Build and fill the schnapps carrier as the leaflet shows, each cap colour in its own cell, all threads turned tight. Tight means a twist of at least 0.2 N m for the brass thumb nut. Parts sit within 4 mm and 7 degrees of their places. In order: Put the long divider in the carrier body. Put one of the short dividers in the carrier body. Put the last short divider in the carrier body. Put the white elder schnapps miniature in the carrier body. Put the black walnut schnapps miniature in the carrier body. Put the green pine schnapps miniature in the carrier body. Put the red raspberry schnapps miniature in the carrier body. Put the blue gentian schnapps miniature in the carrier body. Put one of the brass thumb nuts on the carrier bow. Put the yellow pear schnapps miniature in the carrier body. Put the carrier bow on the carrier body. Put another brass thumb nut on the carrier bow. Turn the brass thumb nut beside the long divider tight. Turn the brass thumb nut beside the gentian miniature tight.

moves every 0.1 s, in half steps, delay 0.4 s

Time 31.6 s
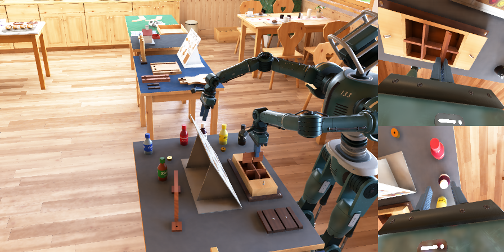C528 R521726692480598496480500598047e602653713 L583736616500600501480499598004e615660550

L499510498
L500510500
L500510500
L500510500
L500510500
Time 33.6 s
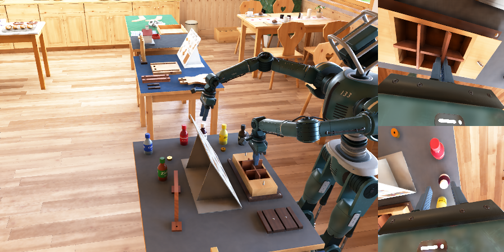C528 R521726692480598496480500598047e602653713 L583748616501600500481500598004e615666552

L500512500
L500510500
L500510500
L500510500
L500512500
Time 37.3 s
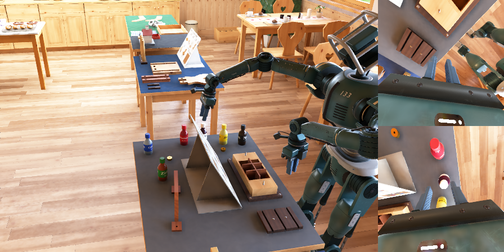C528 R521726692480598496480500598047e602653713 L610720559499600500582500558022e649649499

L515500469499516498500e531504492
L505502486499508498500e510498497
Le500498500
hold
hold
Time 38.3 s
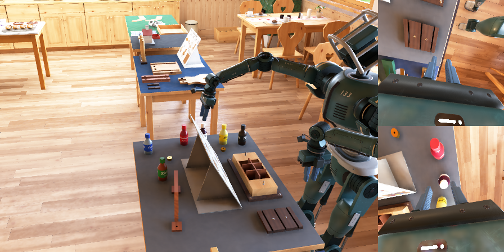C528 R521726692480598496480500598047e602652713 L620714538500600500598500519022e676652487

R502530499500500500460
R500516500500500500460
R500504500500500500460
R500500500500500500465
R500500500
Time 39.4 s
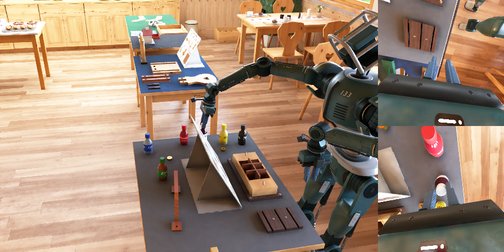C528 R522739692480598496480500598025e601659712 L620714538500600500598500519022e676652487

R560462402500484500500
R564466397500482500500e504462495
R564468397500482500500e499464486
R564468397500482500500e496466478
R564468397499482498500
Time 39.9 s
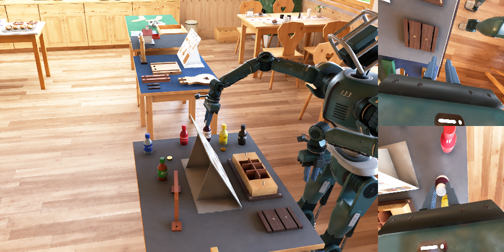C528 R528730682480598495474500597024e603652715 L620714538500600500598500519022e676652487

R564466397499482498500
R562466398500482500500
R562468398500482500500
R562468398500482500500e486472443
R564468397500480500500e489470437
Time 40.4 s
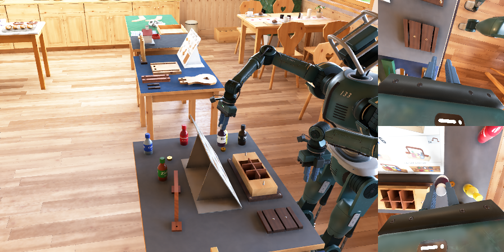C528 R545721653481598491458500591024e603642711 L620714538500600500598500519022e676653487

R564472397500480500500e489476434
R560480402500482500500e490482431
R546510424499488498500
R531542451499492498500
R514548475
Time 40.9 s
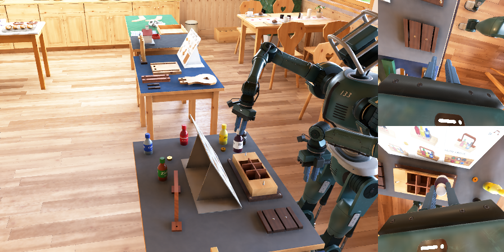C528 R560713627482598489444500583024e600635697 L620714538500600500598500519022e676652487

R504538492500498500500
R500520500
hold
hold
R494504499
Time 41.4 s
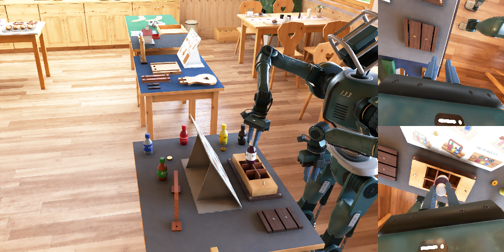C528 R573716606485598486434500575024e596635682 L620714538500600500598500519022e676652487

R488512497499500498500
R490522497
R499526498
R500526500
R500528500
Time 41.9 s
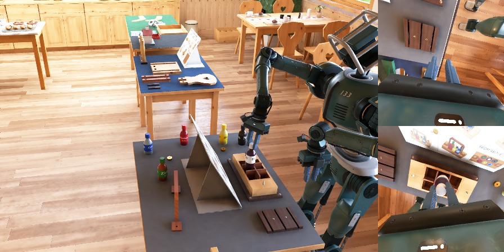C528 R573720606484598486434500575024e596637682 L620714538500600500598500519022e676652487

R500534500
R500536500
R501532502
R501526502
R500520500
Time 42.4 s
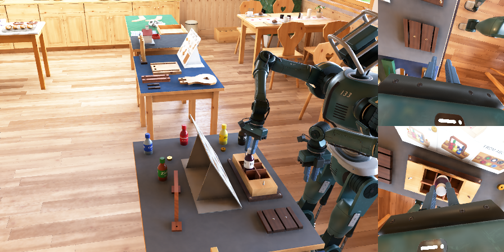C528 R571727606485598486434501575024e594642680 L620714538500600500598500519022e676652487

R500516500500500500514
R500508500
R500506500
hold
R500496500e502490496
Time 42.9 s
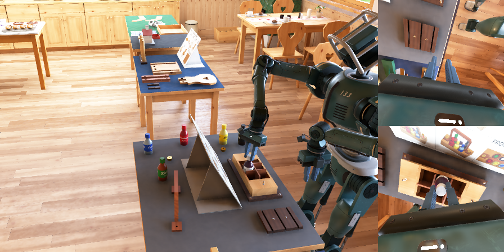C528 R571735606485598486434501575024e593646679 L620714538500600500598500519022e676652487

R500478500
R501456504502498499508
R503434525502492499500
R505426548503482498500
R506452580505470496500
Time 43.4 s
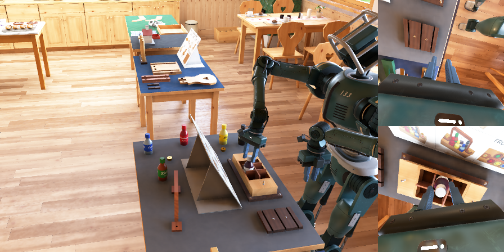C528 R571736606485598486434501575038e593646678 L620714538500600500598500519022e676652487

R506484604506462495500
R507502616506458495500
R508506617508456497500e535506593
R507506616508456497500
R507506616509456496500
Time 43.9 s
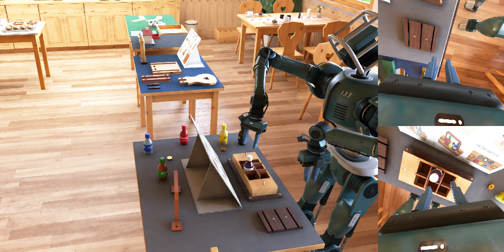C528 R572721616488598487424500565046e597639691 L620714538500600500598500519022e676652487

R506506617510456497500
R507506616509456499500
R507506616509456499500e560532575
R506506614509458499500
R504506601507462500500
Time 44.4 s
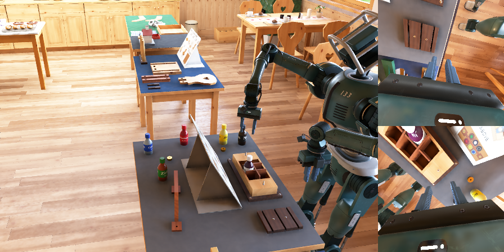C528 R574722645496599490406499534046e607642717 L620714538500600500598500519022e676652487

R503508582507468500500e544530540
R500514552506480501500
R499522526503492500500
R499516508503496500500
R500504503
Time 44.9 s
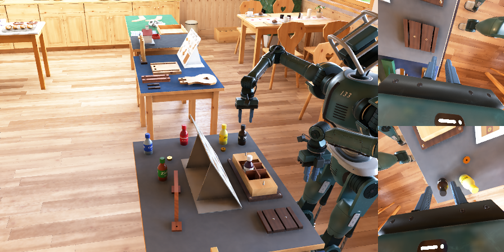C528 R576724679500600497400500490046e623650736 L620714538500600500598500519022e676653487

R500500500500500500500
hold
R500502500
R504516505
R505530511
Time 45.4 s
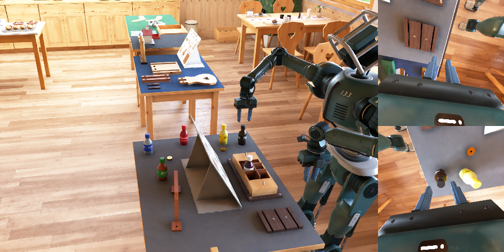C528 R576727687500600500402500480046e627653740 L620714538500600500598500519022e676652487

R504538509500502500500
R504542505
R501538502
R500528500500500500460
R500516500500500500460
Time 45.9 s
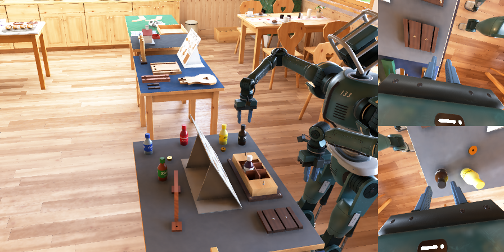C528 R577730688500600500402500480046e627654740 L620714538500600500598500519022e676652487

R500506500500500500460
hold
hold
hold
R499494498
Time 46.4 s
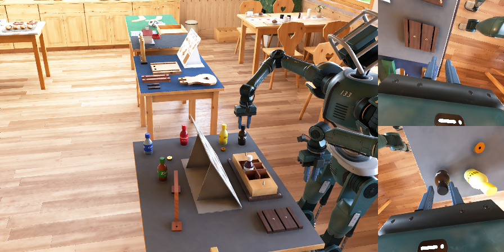C528 R578740689500600500402500481032e626657739 L620714538500600500598500519022e676652487

R499476496
R499454488
R496438461
R493434429e462468468
R490446404e442462448
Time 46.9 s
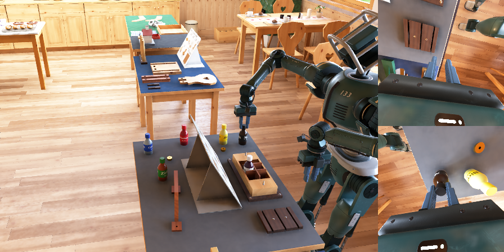C528 R577739689501600500402501481024e626657739 L620714538500600500598500519022e676652487

R486462389e432470433
R487472383e431472422
R488474385e437476417
R487470383e443474408
R487470383
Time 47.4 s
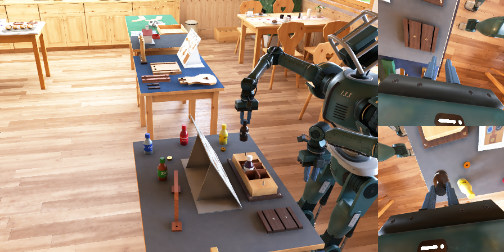C528 R575724671500600500402500481024e619650733 L620714538500600500598500519022e676652487

R486472385
R486476389
R490492404
R494510423
R494524455
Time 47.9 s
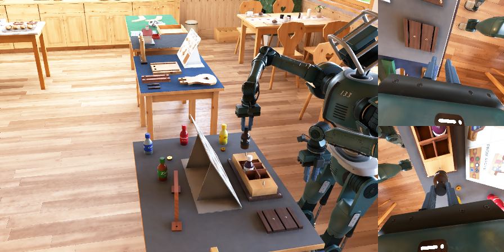C528 R571716639500600500402500481024e602643708 L620714538500600500598500519022e676652487

R497528485
R499518498 L501500502
R501506502
hold
hold
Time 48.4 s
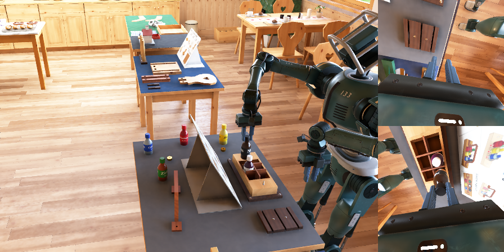C528 R569717619500600500402500481024e595644687 L620714538500600500598500519022e676652487

R502504506
R504510509
R503518508
R501522502
R500526500
R500530500e497508492
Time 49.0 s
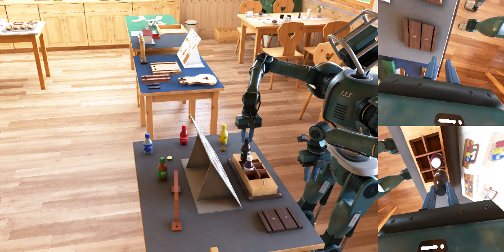C528 R569720619500600500402500481024e594646688 L620714538500600500598500519022e676652487

R500534500
R500534500
R500532500
R500528500
R500522500
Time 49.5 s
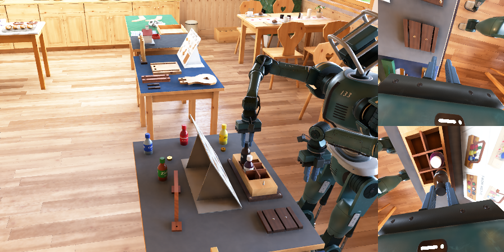C528 R570726620500600500402500481024e594649687 L620714538500600500598500519022e676652487

R500516500500500500514
R500508500
hold
hold
R500496500
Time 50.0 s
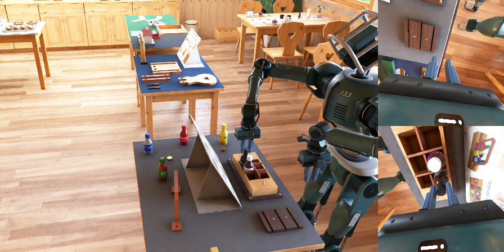C528 R570736620500600500402500481024e593653686 L620714538500600500598500519022e676652487

R500482500
R500464500
R501448502
R501440502
R500450500
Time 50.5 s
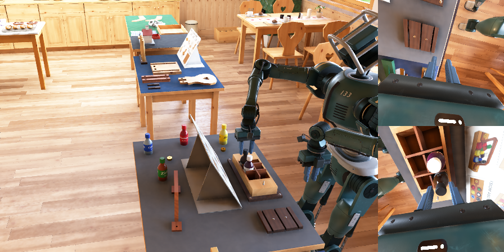C528 R570736620500600500402500481038e593653686 L620714538500600500598500519022e676652487

R502468499
R500486500
hold
hold
R500500500
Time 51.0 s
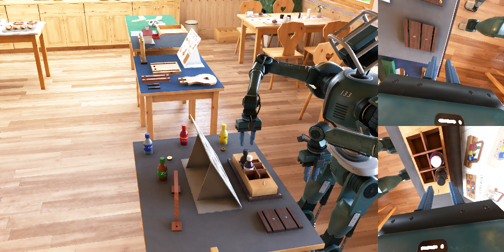C528 R570723620500600499402500481038e594647688 L620714538500600500598500519022e676652487

hold
B500499500
B499497501
B499494502
B499492503
B498490504
B497488505
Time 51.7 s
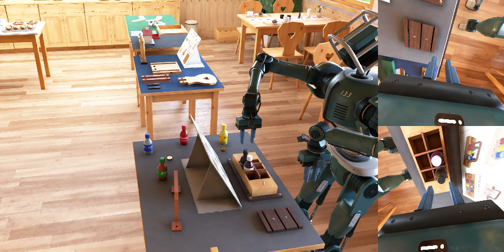C528 R570722620500600500402500481038e594646688 L620714539500600500598500519022e676652488

B497485506
B497483506
B497481507
B496479508
B496478509
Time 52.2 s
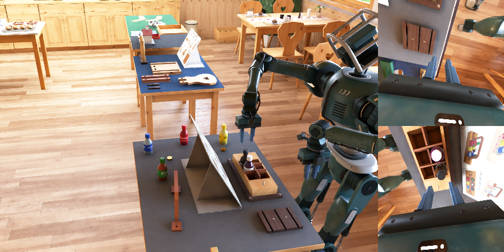C528 R570722624500600500402500480038e593646692 L621714543500600500598500520022e677652492

B496476509
B495474510
B495472510
B495470511
B494469512
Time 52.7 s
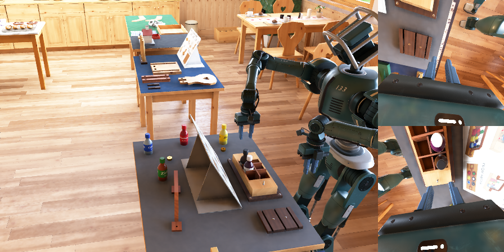C528 R570722631500600500403500477038e591646700 L623714551500600500597500523022e681652503

B494468512
B494466513
B494465513
B493464514
B493463514
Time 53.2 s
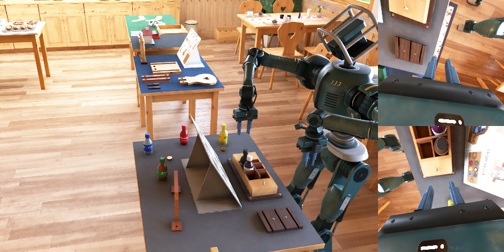C528 R569722643500600500404500473038e588646712 L626714566500600500596500527022e685652518

B493462514
B493462514
B493461515
B493460515
B493460515
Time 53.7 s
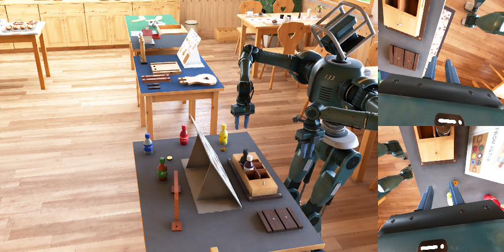C528 R567722656500600500405500468038e583646726 L628714583500600500595500532022e690652538

B493460515
B493460515
B493461515
B493461515
B493461515
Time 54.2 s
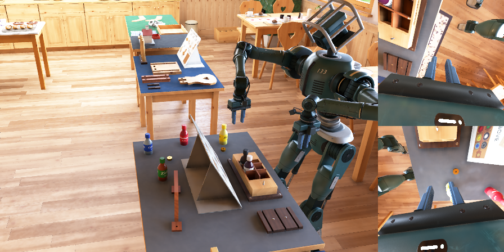C528 R565722672500600500407500462038e576646742 L630714602500600500593500538022e694652560

B493461514
B494462514
B494463514
B494464514
B493465513
